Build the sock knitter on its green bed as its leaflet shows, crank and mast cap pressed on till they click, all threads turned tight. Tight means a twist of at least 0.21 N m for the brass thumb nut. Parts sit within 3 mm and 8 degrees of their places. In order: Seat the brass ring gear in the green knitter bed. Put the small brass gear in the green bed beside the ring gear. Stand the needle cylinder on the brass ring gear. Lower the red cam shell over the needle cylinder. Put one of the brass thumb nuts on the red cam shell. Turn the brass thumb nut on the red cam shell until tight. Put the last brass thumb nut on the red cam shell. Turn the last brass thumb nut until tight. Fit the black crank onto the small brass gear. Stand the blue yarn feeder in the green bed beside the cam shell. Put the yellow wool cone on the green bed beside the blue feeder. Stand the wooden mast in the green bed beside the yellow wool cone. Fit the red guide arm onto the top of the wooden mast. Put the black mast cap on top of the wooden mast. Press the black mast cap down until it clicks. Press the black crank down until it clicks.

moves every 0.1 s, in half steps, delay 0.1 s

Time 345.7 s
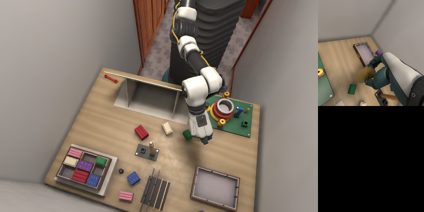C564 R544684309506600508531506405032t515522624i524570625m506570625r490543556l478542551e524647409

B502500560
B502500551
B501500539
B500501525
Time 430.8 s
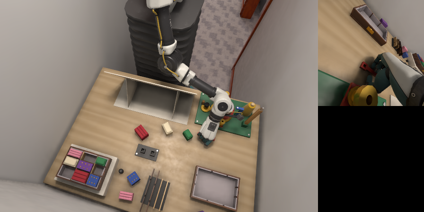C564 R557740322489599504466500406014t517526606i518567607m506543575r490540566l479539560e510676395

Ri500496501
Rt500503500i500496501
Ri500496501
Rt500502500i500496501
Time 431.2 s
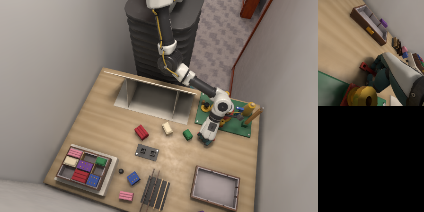C564 R556740321489599504465500406007t517531606i518563607m506543575r490540566l479539560e510676394

Rt500502500i500495501
Rt500503500
Rt500503500i500495500
Rt500499500i500499500
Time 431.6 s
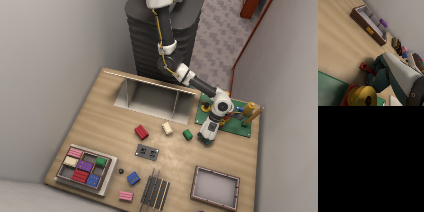C564 R556740321489599504465500406002t517534607i518558608m506543575r490540566l479539560e510676394

Rt501501498i501498498m500500498r500500498l500500499
Rt501503498i501496498m500500497r500500497l501500497
Rt501504498m500500497
Rm500500497r500500497l501501497
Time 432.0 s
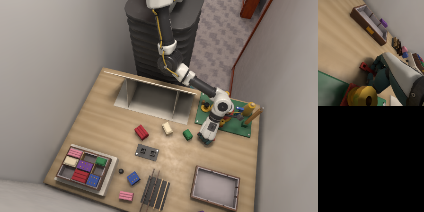C564 R556740321489599504465500406002t518534606i519557607m506544572r490540564l479539558e510676395

Rt500504499i500496499m500500497r500500497l501500497
Rm500500497
Rm500500497r500500497l500500498
R499502504501500498500
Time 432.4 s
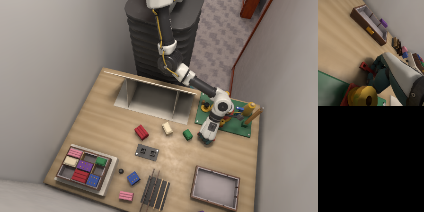C564 R557740321489599504466500406001t518534606i518557607m506544569r490540561l479539555e510676395

R499502504499500496500t500504498m500500497r500501497l500500498
R499502504498500493500
R499502504498500489500m500500497r500501498l500501498
R499502504496500486500
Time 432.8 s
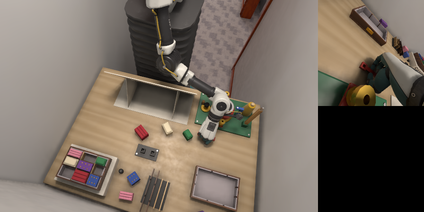C564 R557740321494600502465500406001t518534606i518557607m507544565r490541558l479540552e507676395

R499502504498500489500
R499502504496500492500m500501498r499501499l500501499
hold
hold
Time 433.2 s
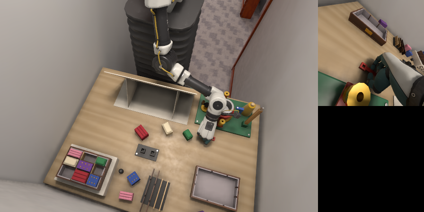C564 R557741321500600500466500406002t518534606i518557607m507544563r490541557l478541551e504677395

R501486503i501495498r500502499
R499468502
R500442500
R501424504
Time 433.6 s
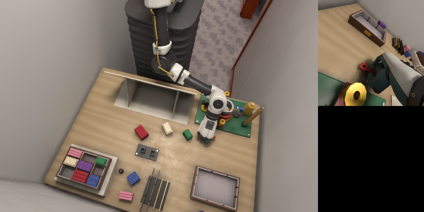C564 R557735321500600500466500406002t518534606i519557608m507545562r490543556l478542551e502677395

R504412512501498498500
R509406524501496496500
R517406537501492496500
R522406548499490496500
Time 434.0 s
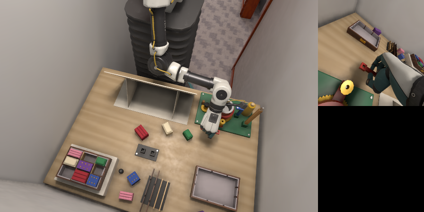C564 R558719325502600500467501405002t518534606i519557608m507545562r490543556l478542551e498676393

R525402544496490494500
R529400533492490493500
R536398518489494494500
R544402508491498497500
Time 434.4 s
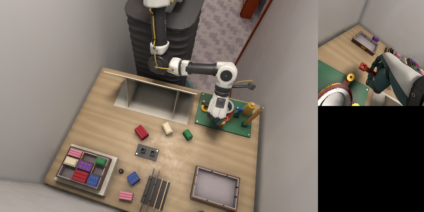C564 R563700332506600496474498403002t518534606i519557608m507545562r490543556l478542551e499677396

R561412501494502500500
R576422500
R589436505501504503500
R595450511507502504500
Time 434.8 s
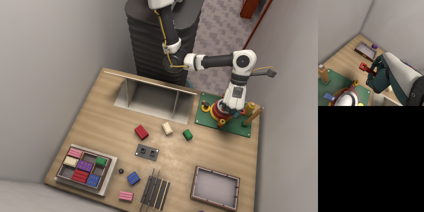C564 R579681332506600493473495404002t518534606i519557608m507545562r490543556l478542551e523673397

R597462520508498507500
R588474526509496505500
R566496524507496504500
R539516517
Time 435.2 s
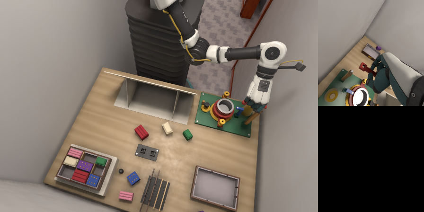C564 R595676336502600498474499403002t518534606i519557608m507545562r490543556l478542551e540666400

R516528510502498501500
R503526505
R497516503
hold
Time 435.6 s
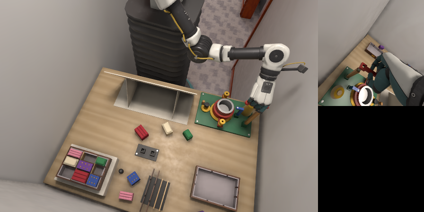C564 R599682337501600500475500403002t518534606i519557608m507545562r490543556l478542551e543665402

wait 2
R499496502
hold
R499500502496500501500
R499504504493500502500
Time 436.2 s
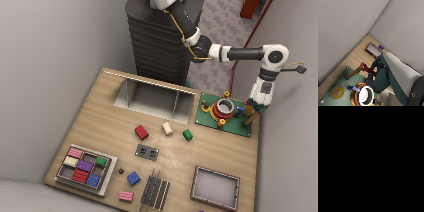C564 R599682337501600500475500403002t518534606i519557608m507545562r490543556l478542551e542666402

R499508504
R497506503
R497504503
R497504501
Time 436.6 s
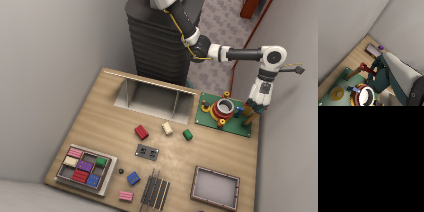C564 R599684337501600497475497403002t518534606i519557608m507545562r490543556l478542551e542666403

R499502502
hold
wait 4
R499494504
hold
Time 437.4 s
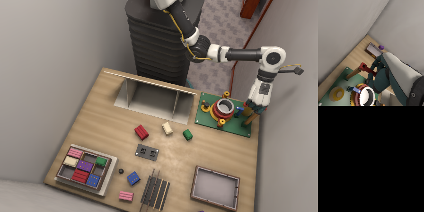C564 R599685337501600497475497403002t518534606i519557608m507545562r490543556l478542551e541667404

hold
hold
R499500504
R499502504
R499504504
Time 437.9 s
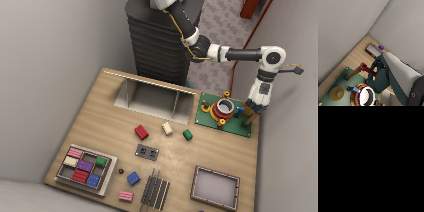C564 R599685338501600497475497403002t518534606i519557608m507545562r490543556l478542551e541667404

R499502502
hold
R499498502
hold
hold
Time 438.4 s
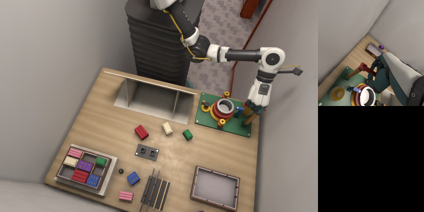C564 R599687337501600497475497403002t518534606i519557608m507545562r490543556l478542551e541667404

R499500504
R499504504
R499508504
R499508502
R497506501
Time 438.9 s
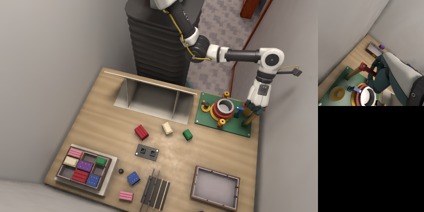C564 R599688338501600497475497403002t518534606i519557608m507545562r490543556l478542551e541667404

R497504501t500503499i501495497
hold
hold
hold
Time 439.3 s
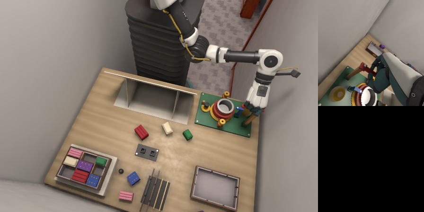C564 R598690337501600497475497403002t518534606i519557608m507545562r490543556l478542551e540668404

Rt500502500i500497499
R499498504t500500499i500499500
Rt500498500i500502500
Rt500496501i500505500
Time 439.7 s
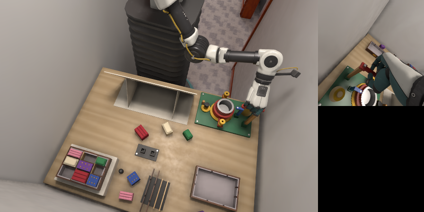C564 R598690338501600497475497403002t518533606i518557608m507545562r490543556l478542551e540668404

Rt500490501i499511499m500499503r500499502l500499501
Rt500492501i499510500m500499507r500498505l501497503
Rt500496499i499506500m500499509r500499504l501498505
Rr500497504
